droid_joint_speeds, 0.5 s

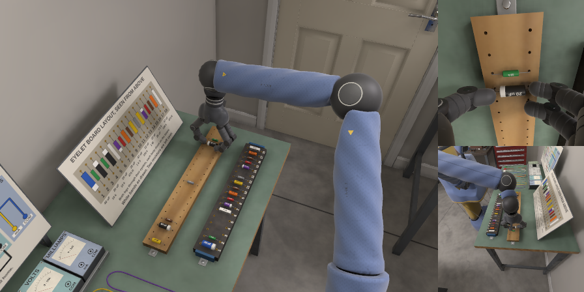R joints -19 134 -2 86 -62 54 -69, 665 -706 879, -1 21 -98, -100 8 3, 42, tips 0 -32 159, 15 34 160, -15 30 160. Torso joints 355. Base. Camera 232 147 1945, 28 -60 -75, -91 -42 0

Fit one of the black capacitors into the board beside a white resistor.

[0.01, 0.04, -0.01, -0.03, -0.02, 0.05, -0.02, 0.82, 0.000, 0.000, 0.000, 0.000, 0.000, 0.000, 0.000, -0.002, -0.001, 0.000, 0.000, 0.000, 0.000]
